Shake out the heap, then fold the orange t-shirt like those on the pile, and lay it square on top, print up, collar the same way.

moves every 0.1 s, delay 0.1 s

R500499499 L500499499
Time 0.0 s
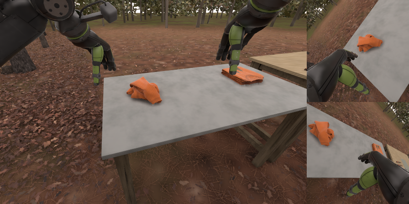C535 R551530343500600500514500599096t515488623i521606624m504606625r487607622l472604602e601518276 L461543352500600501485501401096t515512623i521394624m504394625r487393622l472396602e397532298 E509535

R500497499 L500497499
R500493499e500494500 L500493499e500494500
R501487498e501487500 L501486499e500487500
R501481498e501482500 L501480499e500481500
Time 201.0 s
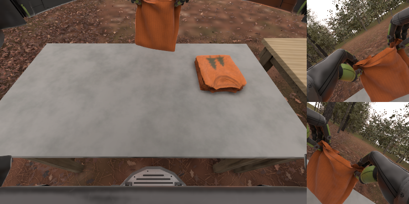C555 R522550405474585546486450585000t515544622i522560627m503558626r488550621l472552609e588521302 L487550405526585545484550415000t519455622i521438626m503443625r487448621l473446609e418525307 E500555

B494432499
B495434500
B495436500
B495439499
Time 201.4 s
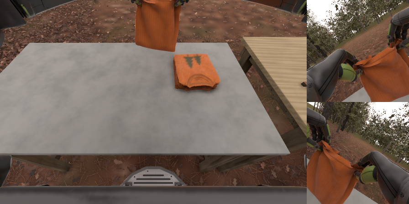C555 R522550405474585546486450585000t515544622i522560627m503558626r488550621l472552609e587521302 L487550405526585545484550415000t519455622i521438626m503443625r487448621l473446609e418525307 E500555

B495442499
B496447500
B496452500
B496456500
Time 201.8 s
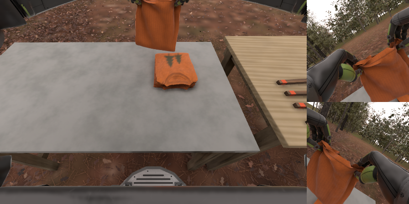C555 R522550405474585546486450585000t515544622i522560627m503558626r488550621l472552609e587521302 L487550405526585545484550415000t519455622i521438626m503443625r487448621l473446609e417525307 E500555

B497462500
B498469500
B498476499
B498482500
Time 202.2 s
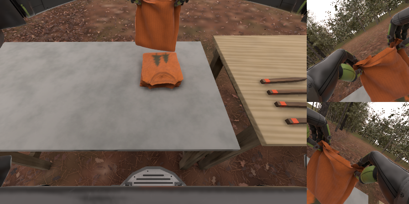C555 R522550405474585546486450585000t515544622i522560627m503558626r488550621l472552609e586521302 L487550405526585545484550415000t519455622i521438626m503443625r487448621l473446609e417525307 E500555

B499489500
hold
hold
hold
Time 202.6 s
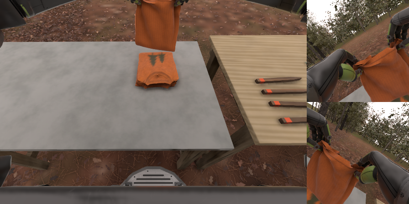C555 R522550405474585546486450585000t515544622i522560627m503558626r488550621l472552609e587521302 L487550406526585545484550415000t519455622i521438626m503443625r487448621l473446609e417525307 E500555

hold
hold
hold
hold
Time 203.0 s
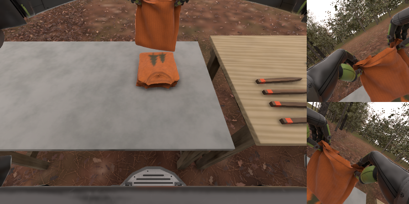C555 R522550405474585546486450585000t515544622i522560627m503558626r488550621l472552609e587521302 L487550405526585545484550415000t519455622i521438626m503443625r487448621l473446609e418525307 E500555

hold
hold
E500498
E500482
E500461
